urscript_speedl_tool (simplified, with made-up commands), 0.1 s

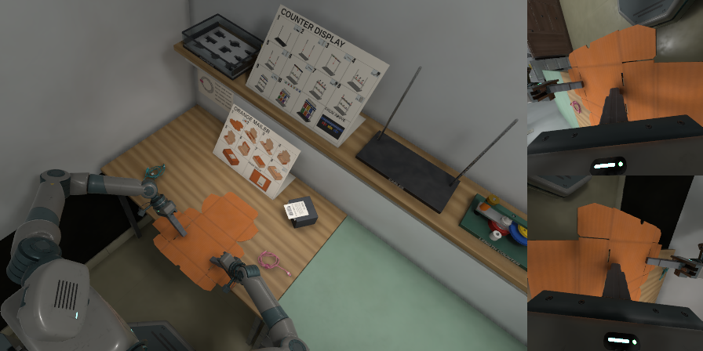R -57 1470 554, -55 70 46, -54 -72 43, 0. L -202 1470 674, 56 70 -44, -54 71 45, 0. Base. Camera 2308, 9 82 57, 99 -11 0

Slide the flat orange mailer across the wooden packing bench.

right: speedl(in_tool([0.013, 0.002, -0.003, 0.05, -0.01, 0.06]), a=5)
right: rq_move(255)
left: speedl(in_tool([0.000, 0.000, 0.000, 0.00, 0.00, 0.00]), a=5)
left: rq_move(255)
set_base([0.000, 0.000, 0.00])
